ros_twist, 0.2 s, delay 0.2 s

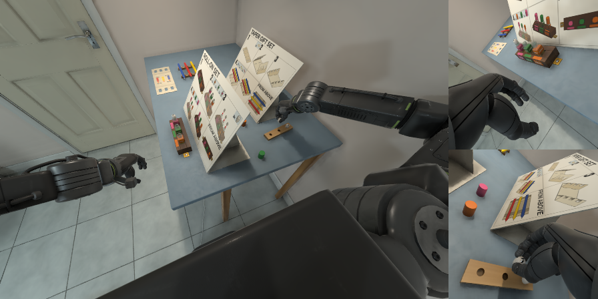R 471 -436 86, 0 0 -100, 97 -26 0, 8, tips 13 29 104, 19 48 103, 5 50 105, -9 35 47, -18 35 43. L 423 140 99, 0 0 -100, -94 33 0, 36, tips 13 -15 104, 20 -63 105, 6 -63 105, -8 -34 55, -18 -32 50. Base. Camera 119 -29 540, 53 -22 -82, -38 -92 0

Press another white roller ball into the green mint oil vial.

right_twist: {linear: {x: 0.065, y: 0.114, z: 0.190}, angular: {x: -0.02, y: 0.00, z: -0.01}}
right_gripper: {position: 0.000}
right_thumb: {thumb_x: 0.000, thumb_y: 0.000, thumb_z: 0.000}
right_index: {index_x: 0.000, index_y: 0.000, index_z: 0.000}
right_middle: {middle_x: 0.000, middle_y: 0.000, middle_z: 0.000}
right_ring: {ring_x: 0.000, ring_y: 0.000, ring_z: 0.000}
right_little: {little_x: 0.000, little_y: 0.000, little_z: 0.000}
left_twist: {linear: {x: 0.000, y: 0.000, z: 0.000}, angular: {x: 0.00, y: 0.00, z: 0.00}}
left_gripper: {position: 0.036}
left_thumb: {thumb_x: 0.000, thumb_y: 0.000, thumb_z: 0.000}
left_index: {index_x: 0.000, index_y: 0.000, index_z: 0.000}
left_middle: {middle_x: 0.000, middle_y: 0.000, middle_z: 0.000}
left_ring: {ring_x: 0.000, ring_y: 0.000, ring_z: 0.000}
left_little: {little_x: 0.000, little_y: 0.000, little_z: 0.000}
cmd_vel: {linear: {x: 0.000, y: 0.000}, angular: {z: 0.00}}
